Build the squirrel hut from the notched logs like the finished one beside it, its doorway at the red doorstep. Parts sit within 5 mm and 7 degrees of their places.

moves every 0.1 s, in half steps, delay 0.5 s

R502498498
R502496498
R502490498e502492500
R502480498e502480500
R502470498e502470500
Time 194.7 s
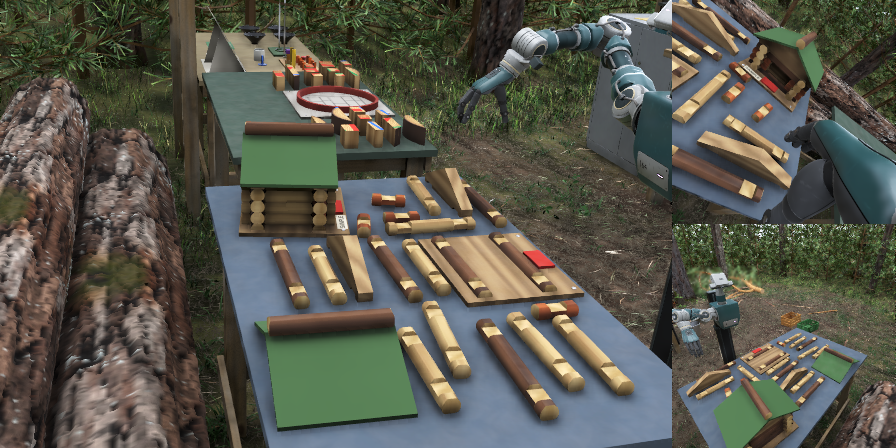C524 R603639752500600500401500484096t515488623i521606624m504606625r487607622l472604602e696591803

R502462498e502464500
R502452498e502460500
R502448498e502458500
R502450498e500460500
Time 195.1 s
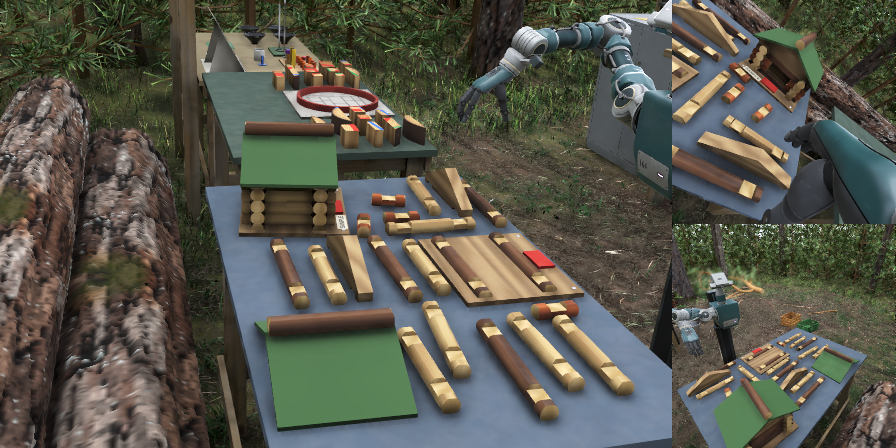C524 R603637752500600500401500484096t515488623i521606624m504606625r487607622l472604602e696590803

R502456498e500460500
R500458496e500458500
R501458496e502458500
R502458498e502460500
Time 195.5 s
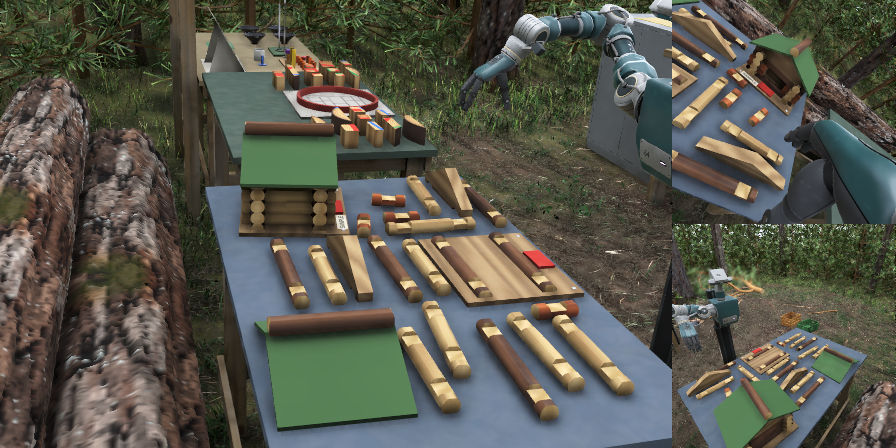C524 R603628752500600500401500484096t515488623i521606624m504606625r487607622l472604602e696583803

R502456498e502460502
R502456498e502458502
R502454498e502456500
R501456496e502458500
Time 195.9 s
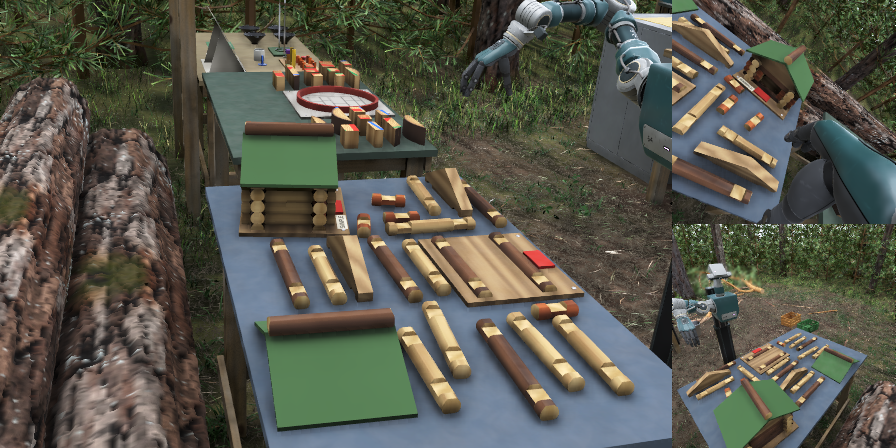C524 R603619752500600500401500484096t515488623i521606624m504606625r487607622l472604602e695574803

R501458496e502460500
R502462498e502462500
R502462498e502462502
R502456498e502458502
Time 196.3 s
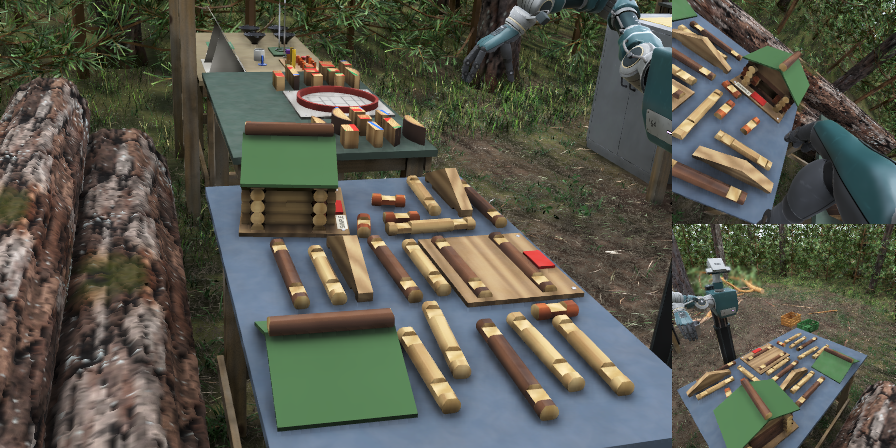C524 R603610752500600500401500484096t515488623i521606624m504606625r487607622l472604602e696565803

R502454498e502456500
R502454498e502458500
R501458496e502460500
R501460496e502462500
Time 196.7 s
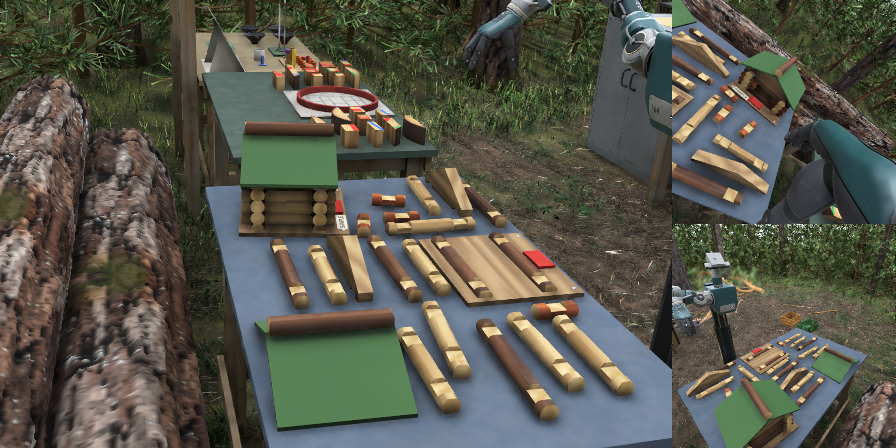C524 R603601752500600500401500484096t515488623i521606624m504606625r487607622l472604602e696556803

R502460498e502462500
R502460498e502462502
R502458498e502460502
R501458496e502458500
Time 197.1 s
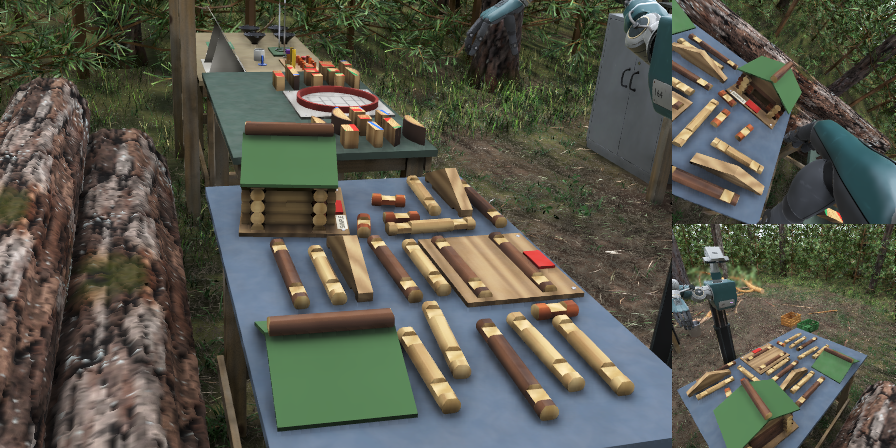C524 R603592752500600500401500484096t515488623i521606624m504606625r487607622l472604602e696547803

R501464496e502460500
R502474498e502464502
R502484498e502478502
hold
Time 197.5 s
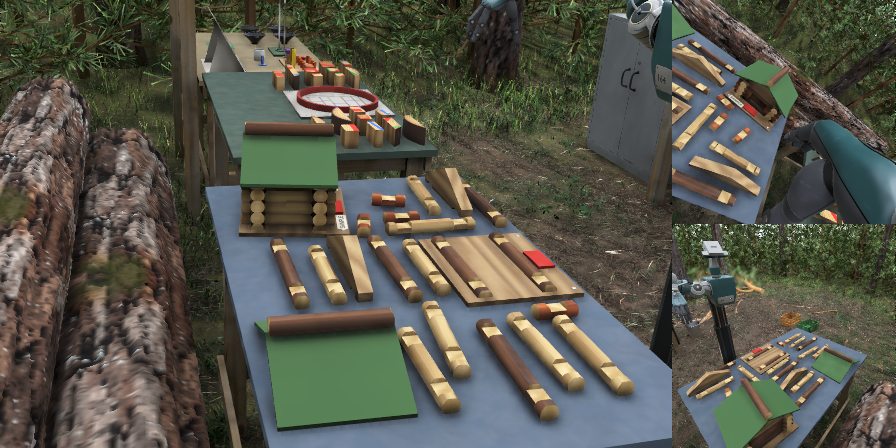C524 R603584752500600500401500484096t515488623i521606624m504606625r487607622l472604602e696538803

hold
hold
hold
B501500500
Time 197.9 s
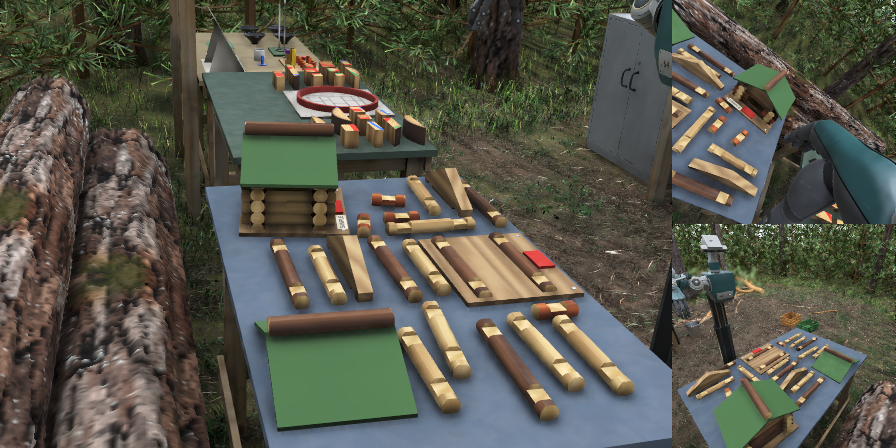C524 R603577752500600500401500484096t515488623i521606624m504606625r487607622l472604602e695530803

B508500502
B518500504
B530500507
B540500509
B547500511
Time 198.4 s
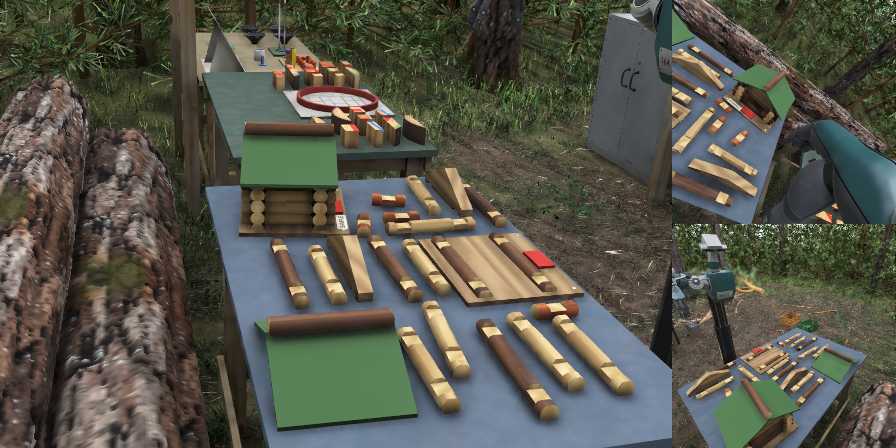C524 R603577752500600500401500484096t515488623i521606624m504606625r487607622l472604602e695529803

B551499512
B551499512
B548500511
B542500509
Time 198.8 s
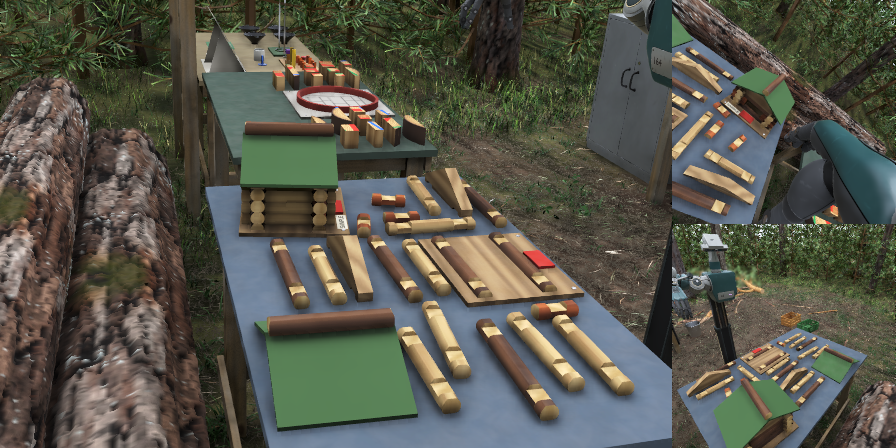C524 R595577749499600500401499483096t515488623i521606624m504606625r487607622l472604602e688529802

B534500507
B525500505
B513500503
hold
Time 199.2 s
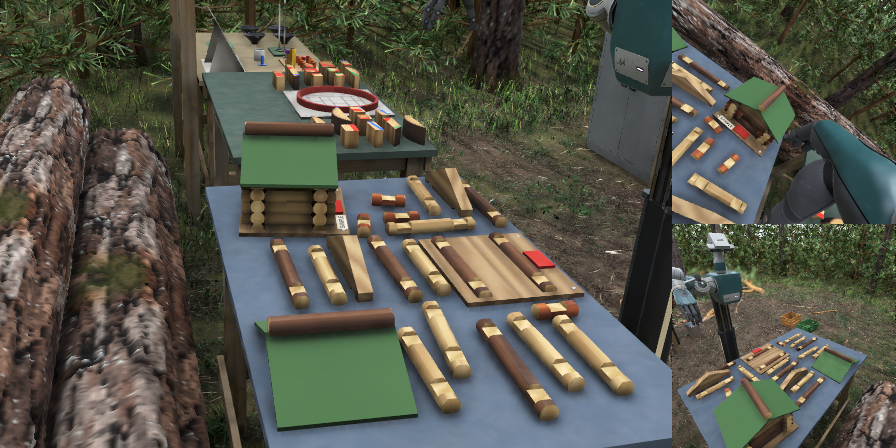C524 R570577741500600500402500479096t515488623i521606624m504606625r487607622l472604602e663529798

hold
hold
hold
hold
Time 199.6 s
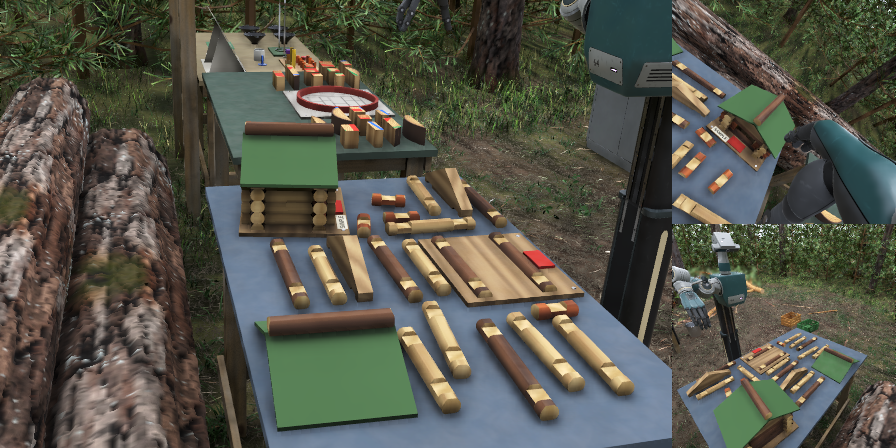C524 R555577736500600500403500477096t515488623i521606624m504606625r487607622l472604602e646528794

hold
hold
hold
hold
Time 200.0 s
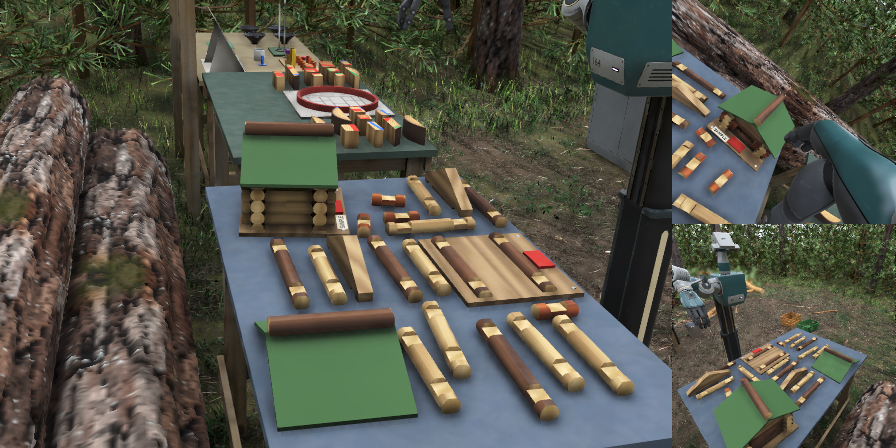C524 R557576736499600500403499477096t515488623i521606624m504606625r487607622l472604602e645528794

R508518501502502498500t500505501i500495501m500494500r500495500l500496502
R513540506501502494500t500511501i500489501m500489500r500489500l500492504
R515562510501502492500t500511501i500488501m500488500r500488500l500492504
R518578512503502492500t500512500i500488500m500488500r500488500
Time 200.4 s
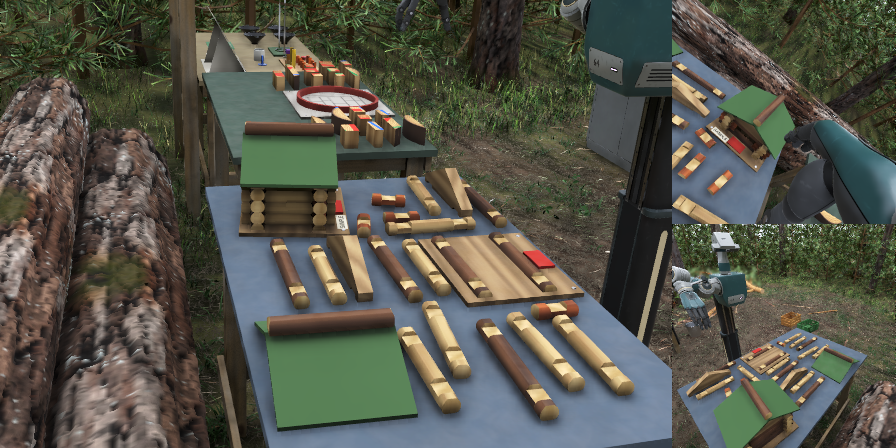C524 R556577736500600500403500477096t515488623i521606624m504606625r487607622l472604602e644529794

R517592510503504492500t500512500i500489500m500488500r500488500l501494503
R517600508503504492500t500512500i500489500m500488500r500488500l501490503
R515602506501502494500t500502500i500500499m500499500r500494500
R513602506501502496500t500512500i500495500m500498500r500495500l500491501
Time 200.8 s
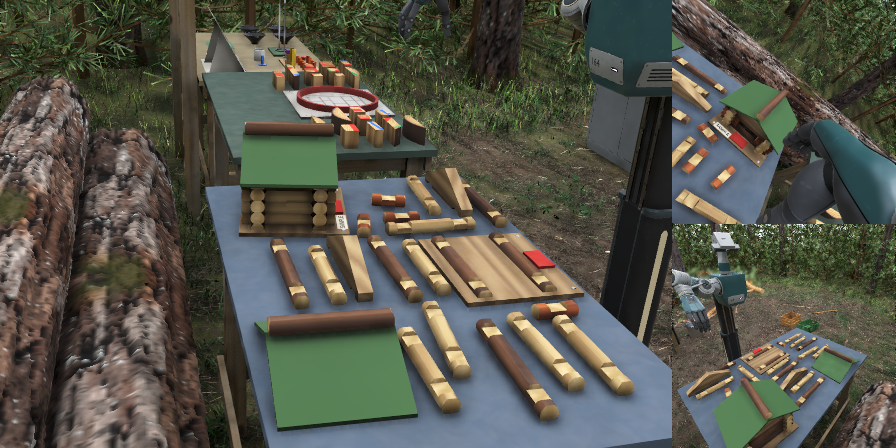C524 R557583737503600500402503478087t515496624i521597626m504598625r488599622l472599605e645529794

R513602506501502496500t500501500i500498500m500497500r500498500l500498500
R511604505501502496500t500504500i500494500r500496500l500496500
R508604503501502496500m500495500
R508604503501502496500t501513499i500494500m500498500
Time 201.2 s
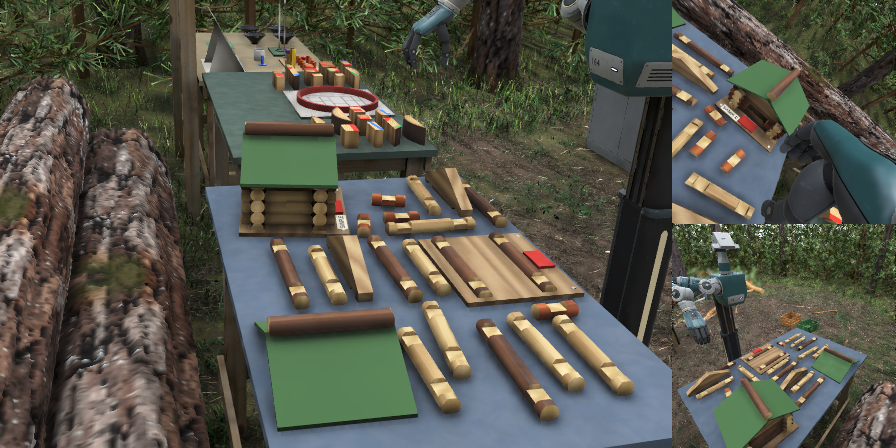C524 R561603740509600502402509481059t515510624i521583626m504584625r488584622l473589609e643530794

R508602503t500501500i500499500m500498500
R506602503502500498500t500508499i500495500m500497499
R506602501t499495500i500502500m500499500
R506604501
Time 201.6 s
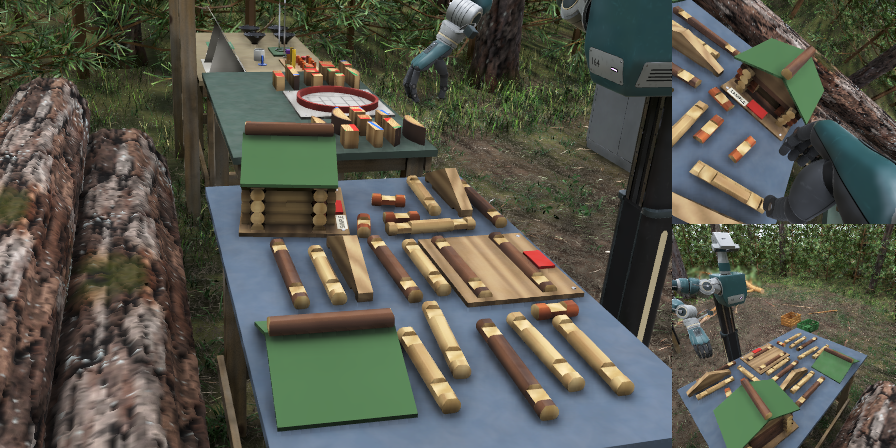C524 R563625742513599503402513482053t515513625i521580625m504581625r488580622l473583609e637537796

R506602499500502500500
R504598500
R504588500
R504578500502500500500
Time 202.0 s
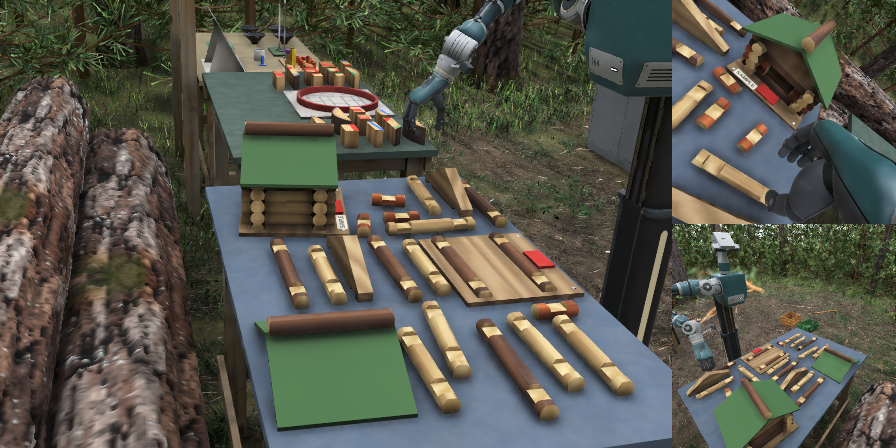C524 R564647743515599503403516483042t515520624i521576625m504578625r488579622l473581609e630550797

R502564498
R502550498
R502528500
hold
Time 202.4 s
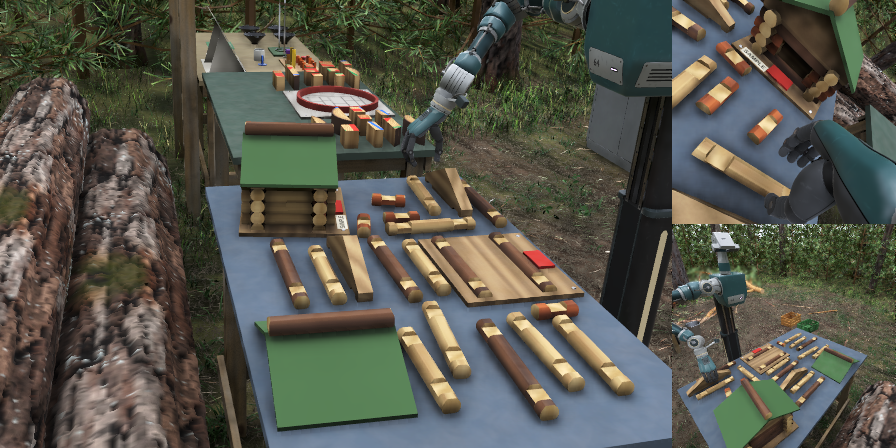C524 R564669744516599503403516483048t515516624i521579625m504579625r488579622l473581609e625565796

hold
hold
hold
hold
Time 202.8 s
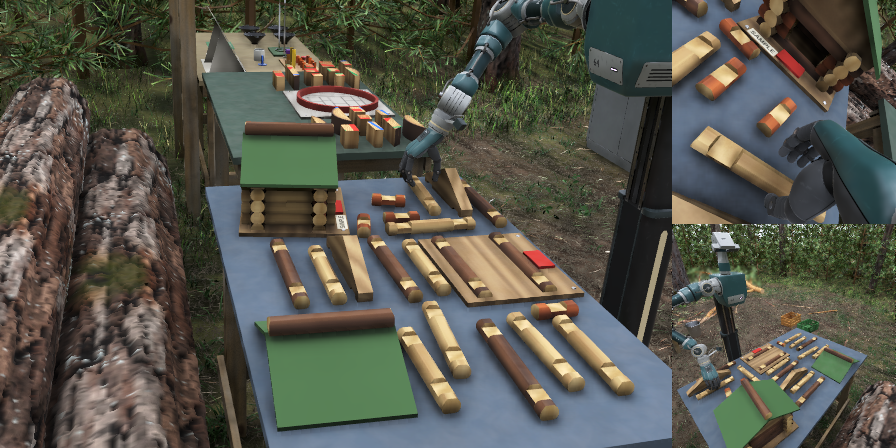C524 R565682744517599504403517483048t515516624i521579625m504579625r488579622l473581609e623576794

R504496498
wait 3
R504518498
R504536498
R503540496
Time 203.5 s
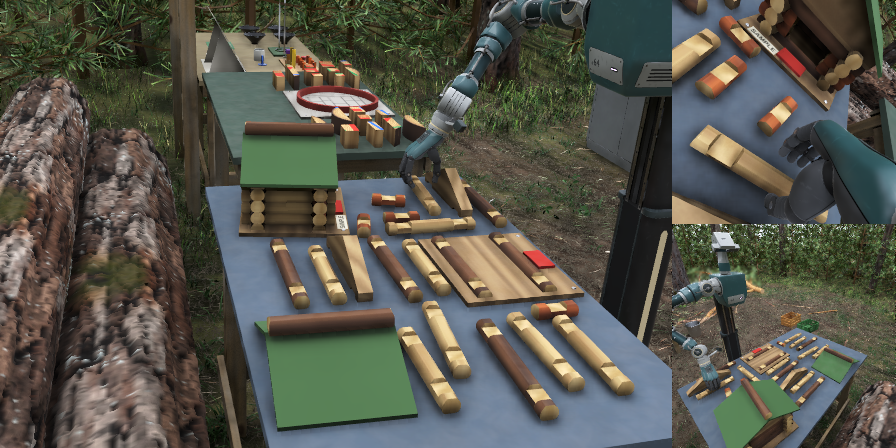C524 R565682744516599504403517484048t515516624i521579625m504579625r488579622l473581609e623577793

R502534498
R502526498
R502518500t500503500i500497500m500497500r500497500l500499500
R502512498t500508500i500492500m500491500r500492500l500493500
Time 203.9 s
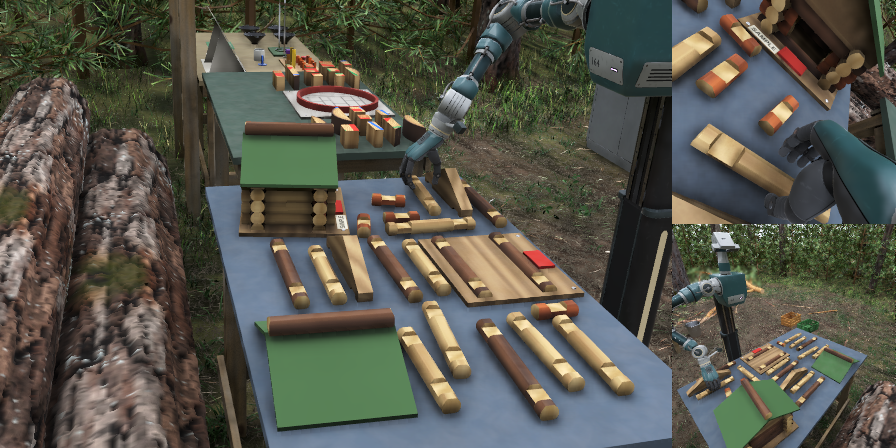C524 R565684744516599504403517484048t515516624i521579625m504579625r488579622l473581609e623578793

R504508500t500512500i500488500m500488500r500488500l500489500
Rt500511500i500488500m500488500r500488500l500490500
Rt500496500i500488500r500489500l500489500
Rt501503499i500501500m500499499r500499500l500495500
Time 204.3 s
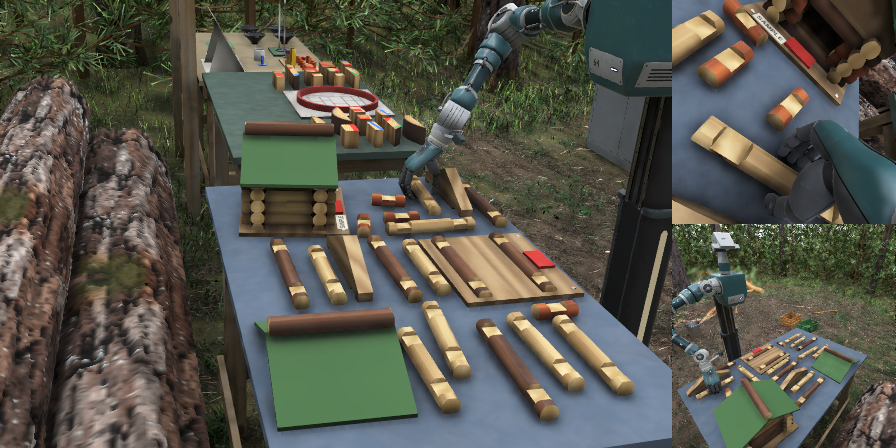C524 R565691743516599504403517484048t515516624i521579625m504579625r488579622l473581609e623584791

Rt501514497i500499499m500499499r500498499
Rt502525494i500497498m500499498r500502500
Rt502523493i500495498m500497498r500498499
R504500498t501523494i500491498m500493498l500499500
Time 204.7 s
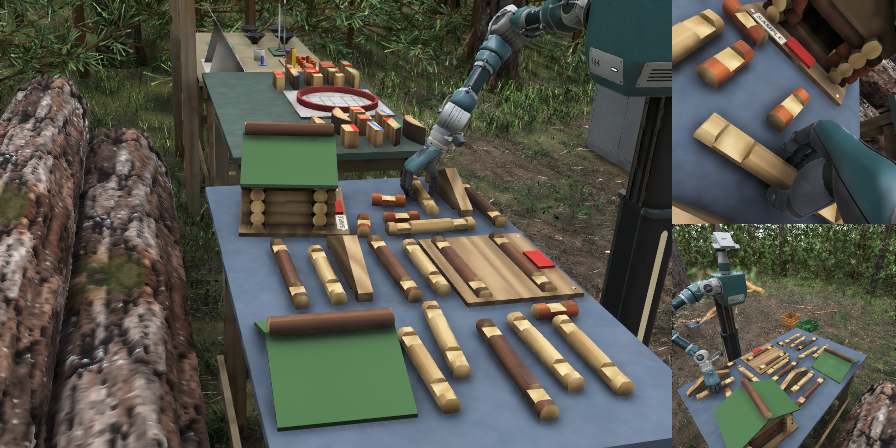C524 R564692743515599504403516483030t514523625i521568626m504568626r487568622l473570610e623585791

R505482491500498498500t501521494r500496499l500498500
R508462481500494498500
R513444458502484500500t500520494i499489497
R520440435502476500500
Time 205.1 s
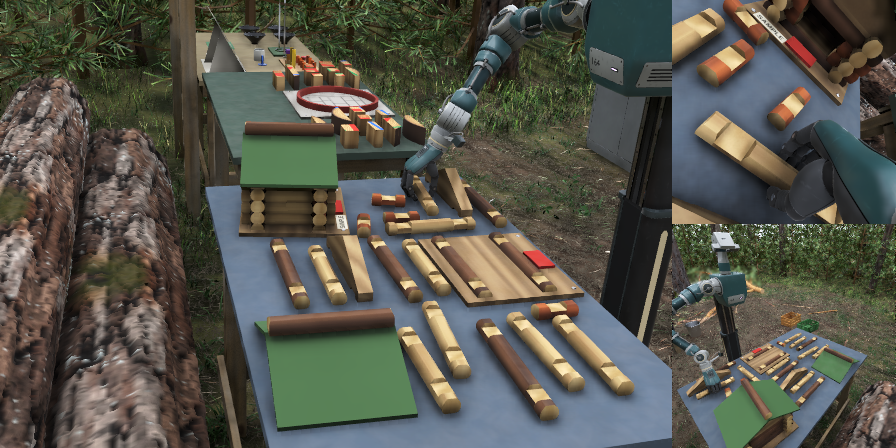C524 R565692743516599504403516483029t515524624i521568625m504568625r487567622l473566610e623585791

R526444416500470500500
R528454404500466500500
R531464397500462500500
R531472397500462500500t499520494r501496499
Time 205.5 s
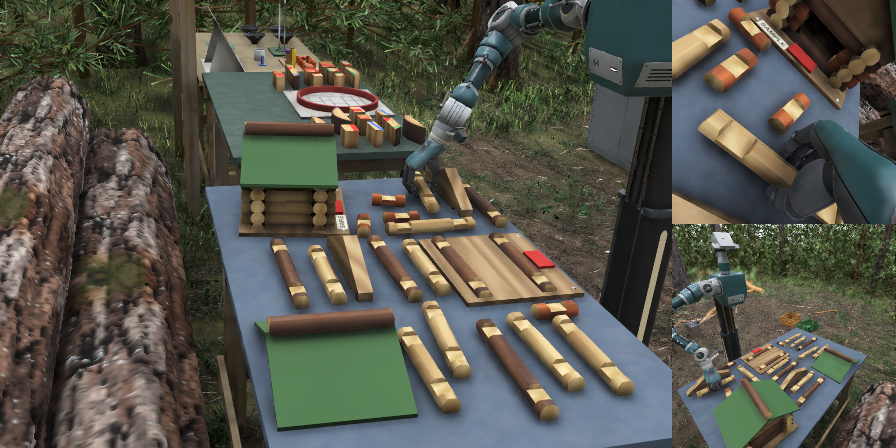C524 R566687741517599504403517480028t516525624i521569625m504568625r487567622l472565610e623583792

R532476399498462500500e473536475
R534480399500462500500e468540470
R531484397500462500500
R531488397500462500500t498520494
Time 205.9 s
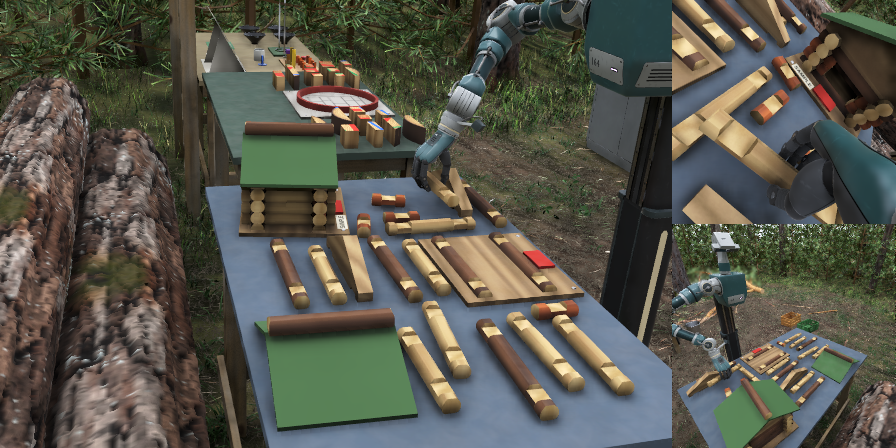C524 R571677723515598509410517459028t516525624i520569625m504568625r487567622l472564610e621582791

R532490399500462500500
R532490399498462500500
R532494399498462498500
R532496399500464500500
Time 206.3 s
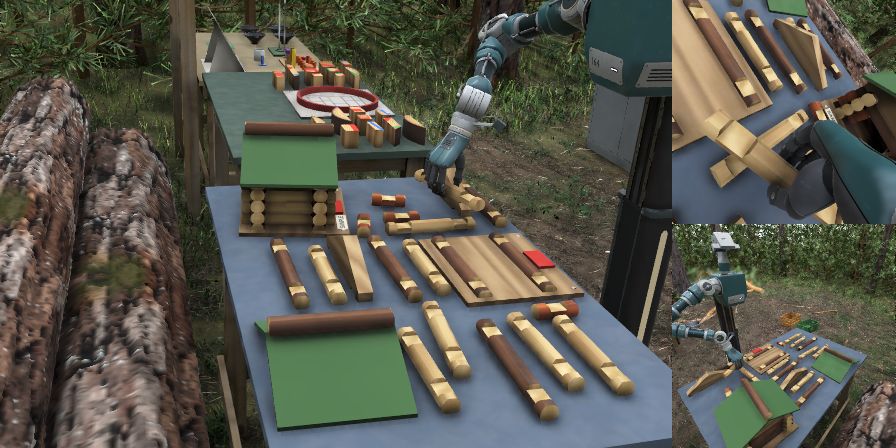C524 R577672702512598513425517436028t516525624i520569625m504568625r487567622l472564610e616591786

R532498399500464500500e452540421
R534500399500462500500
R532502399500462500500t497520495
R532504399500462500500
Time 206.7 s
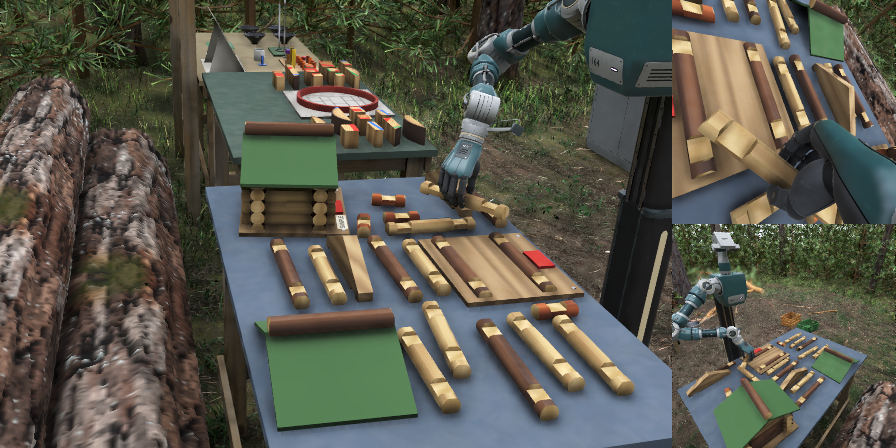C524 R583670681509599515446517418028t515525624i520569625m504568625r487567622l472564610e608603775

R532508399500462500500
R532512399498464500500
R532516399498464500500t499521493i500491498
R530520403500464500500
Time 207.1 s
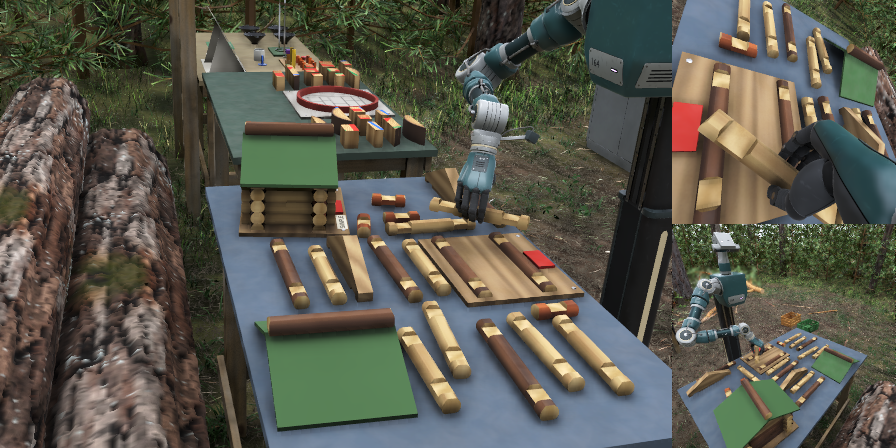C524 R589671659505598517471518406028t515525624i520569625m504568625r487567622l472564610e598612758

R528526414500468500500
R523534429498472500500
R518538449498482500500
R510536470498490502500
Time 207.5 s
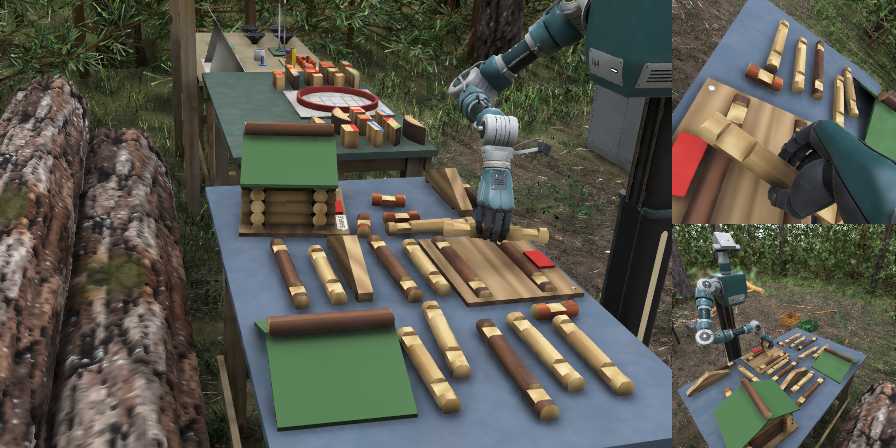C524 R595673638500598518497518402029t514525624i520568625m504568625r487567622l472564610e592618737

R506522487
R503508496500498500500
hold
hold
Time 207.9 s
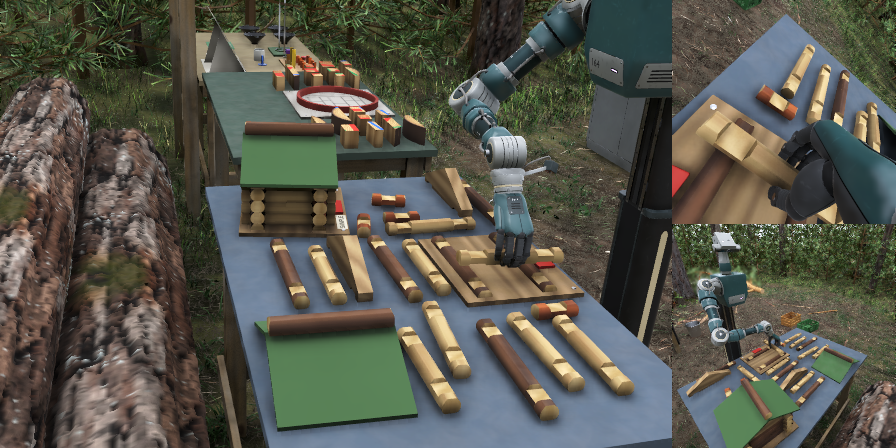C524 R600679621496598518520518404028t514525624i520568625m504568625r487567622l472565610e590620718

hold
hold
R502500500
hold
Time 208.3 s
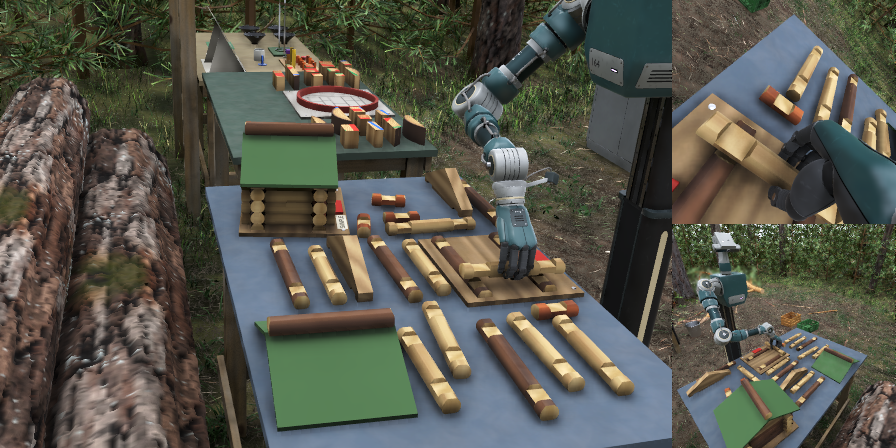C524 R601684618496598517523518404028t514525624i520568625m504568625r487567622l472565610e591621713

hold
R501508496500496500500
R499516492498492502500
R499520492500492502500
R501520496500496500500
R502516498
R502512500
R502508498
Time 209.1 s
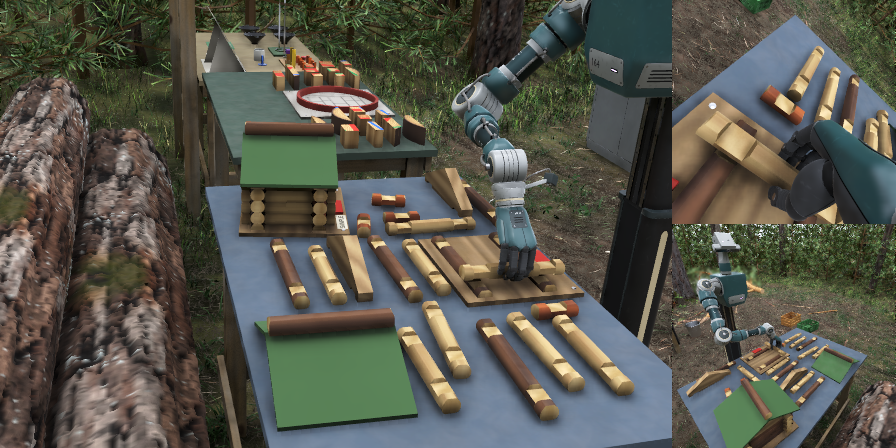C524 R601685618495598517524518405028t514525624i520568625m504568625r487567622l472565610e591621713

R504506498t499515496i500493499m501494498r500496499
Rt500505499i500498500m500498500r500499500
Rt501500500i500501500m500501500r500501500l500501500
Rt500499500i500502500m500502500r500502500l500502500
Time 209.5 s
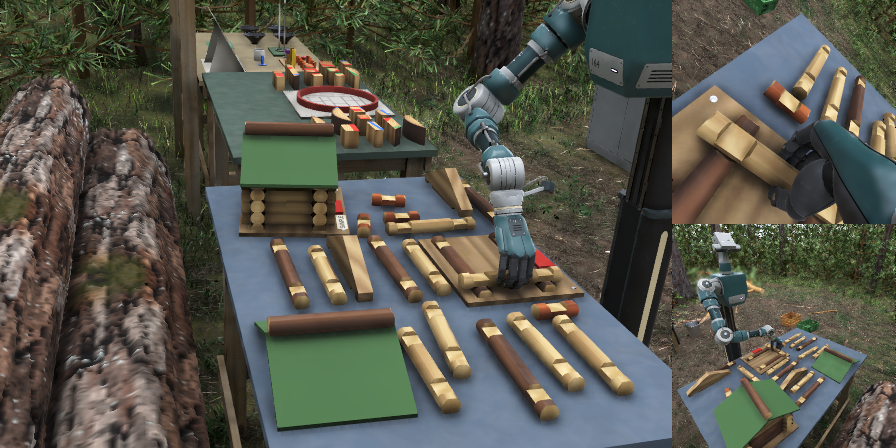C524 R600689617495598517527518405028t514525624i520568625m504568625r487567622l472565610e592622712

Ri500503500m500503500r500503500l500503500
R502500500t500499500i500504500m500503500r500503500l500503500
Rt500496499i500508500m500508500r500507500l500507500
Rt500492500i500512501m500512500r500509499l500513500
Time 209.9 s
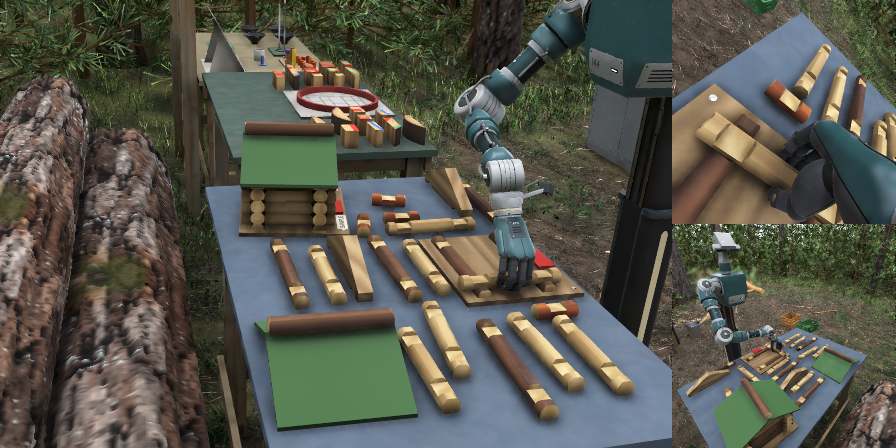C524 R600689617495598516527517405030t514523624i520567625m504568626r487567622l472565610e592622711

Rt501494500i501513501m500511500l500512500
Ri501512501m500509500
Ri501511500
R504494500i501510500e494492499
R504474500
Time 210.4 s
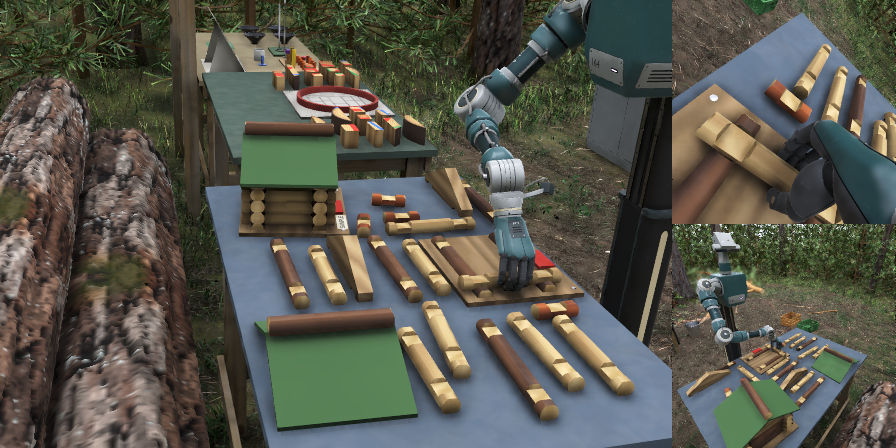C524 R600689617495598516527517405035t514521624i520571625m504571625r487572622l472569610e592622712

R499454506i500501500m500497500
R491442521i499493500m500496500
R480450547498500500500i499492500m500496500
R469470572496500499500
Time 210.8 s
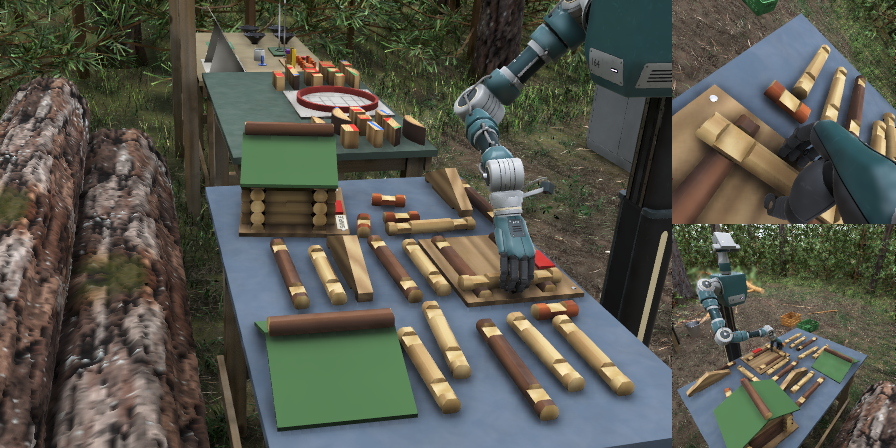C524 R600689617495599516527517405051t515515624i521579625m504582625r487579621l472581610e592622712

R461488590494502497500
R458494596494502497500i500499500
R458498596494500499500
R457500594496500499500
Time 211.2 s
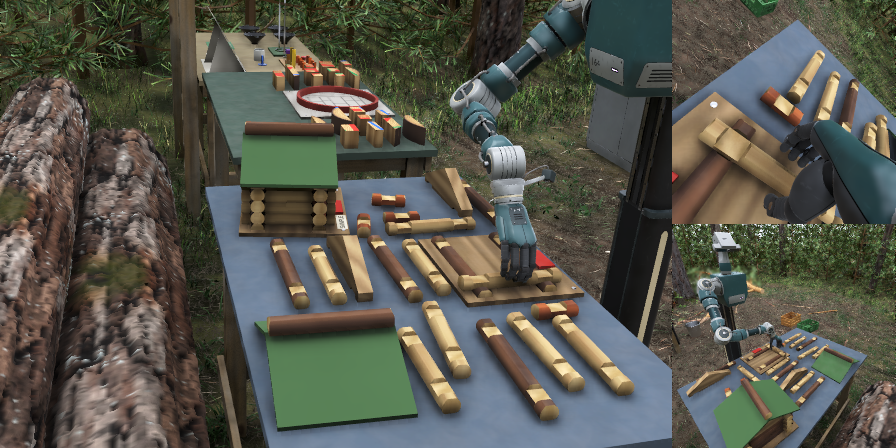C524 R600681619495598516527517405054t515515624i521585625m504581625r487579621l472581610e589619714

R457500592496502499500
R457502594496502499500
R459504594494500499500
R457504594494500499500
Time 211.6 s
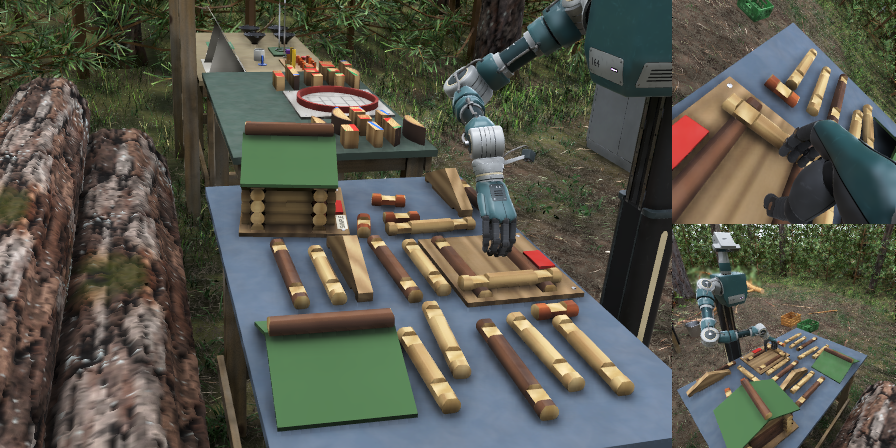C524 R592676637496599512526513404050t515515624i521579625m504579625r487579621l472581610e587614734

R457506592496502499500
R459510590496502499500
R462512583496500499500e522470546
R467514575496500499500
